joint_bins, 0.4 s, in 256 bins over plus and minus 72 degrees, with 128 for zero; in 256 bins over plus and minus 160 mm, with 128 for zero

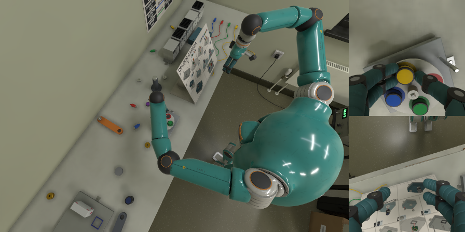R joints 115 75 -75 111 115 -96 -27, 408 -201 309, -1 0 -100, 0 100 0, 50, tips 0 -34 146, 12 33 147, -12 33 147. L joints 80 44 -59 73 -103 91 -58, 570 181 65, -1 0 -100, -20 -98 0, 23, tips 0 20 145, 12 -21 147, -12 -21 146. Torso joints 464. Base. Camera 276 417 969, 24 -30 -92, -76 -65 2

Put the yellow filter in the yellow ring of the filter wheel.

128 128 128 128 128 128 128 102 128 128 128 128 128 128 128 128 128 129 129 129 129 129 130 129 61 128 129 128 128 127 128 128 126 128 128 128 128 128
